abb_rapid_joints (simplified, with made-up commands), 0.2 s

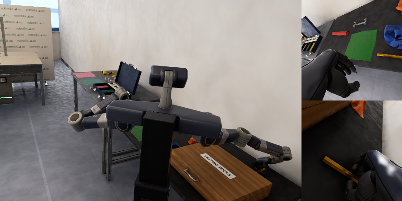R joints 53 76 101 19 -62 -91 -122, 408 -624 851, 0 0 -100, 73 69 0, 13, tips 17 27 106, 17 67 108, 6 43 74, -10 40 66, -21 39 60. L joints 85 80 -58 131 81 -90 33, 367 270 1098, 0 0 -100, -99 13 0, 25, tips 15 -27 124, 21 -66 125, 4 -67 125, -13 -67 121, -28 -69 109. Torso joints 599. Base. Camera -1069 -135 1799, 92 18 -35, 22 -97 8
T_ROB_R: MoveAbsJ [53.4,75.6,100.7,19.4,-62.5,-91.2,-121.5], v10, fine, tool0;
T_ROB_R: g_MoveTo 13.3;
T_ROB_R: Set_thumb [17.2,27.0,106.5];
T_ROB_R: Set_index [17.4,67.2,107.5];
T_ROB_R: Set_middle [6.2,43.3,74.3];
T_ROB_R: Set_ring [-10.2,40.4,66.0];
T_ROB_R: Set_little [-21.1,39.3,59.8];
T_ROB_L: MoveAbsJ [84.7,79.9,-57.9,130.8,81.4,-90.3,32.9], v10, fine, tool0;
T_ROB_L: g_MoveTo 24.5;
T_ROB_L: Set_thumb [15.1,-26.9,124.0];
T_ROB_L: Set_index [21.1,-66.2,125.1];
T_ROB_L: Set_middle [4.0,-66.8,125.0];
T_ROB_L: Set_ring [-12.5,-67.1,121.3];
T_ROB_L: Set_little [-27.8,-69.0,109.2];
Set_torso [599.0];
Set_base [0.0,0.0,0.0];

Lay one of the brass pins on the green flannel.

T_ROB_R: MoveAbsJ [53.6,75.4,100.6,18.9,-62.4,-91.0,-121.3], v10, fine, tool0;
T_ROB_R: g_MoveTo 13.5;
T_ROB_R: Set_thumb [16.8,27.1,105.9];
T_ROB_R: Set_index [16.8,67.3,107.7];
T_ROB_R: Set_middle [6.1,43.4,74.5];
T_ROB_R: Set_ring [-10.3,40.4,65.3];
T_ROB_R: Set_little [-20.7,39.3,59.9];
T_ROB_L: g_MoveTo 24.9;
T_ROB_L: Set_thumb [14.5,-26.2,124.0];
T_ROB_L: Set_index [21.1,-66.1,125.1];
T_ROB_L: Set_middle [3.7,-67.4,124.9];
T_ROB_L: Set_little [-27.6,-68.9,108.8];
Set_base [0.0,0.1,0.0];
